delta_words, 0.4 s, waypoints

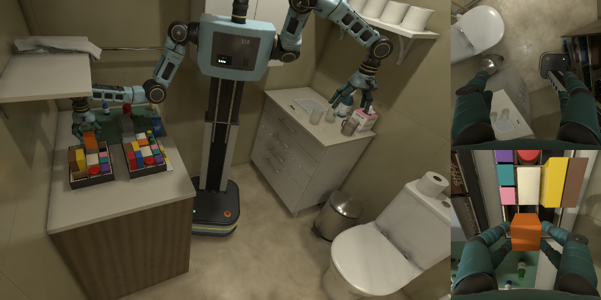R -530 715 868, -2 100 0, -90 -1 -45, 42, tips 18 -29 131, 19 30 131, -19 29 131, -19 -29 131. L 547 402 836, 0 100 0, -100 0 0, 112, tips 19 66 131, 19 -66 131, -19 -66 131, -19 66 131. Base. Camera 863, 8 64 77, 99 -13 0

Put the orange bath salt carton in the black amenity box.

R down 4 near 6 tipright 1 close 14t500505499i500490498m500491498r500509498 L away 1 tipaway 0
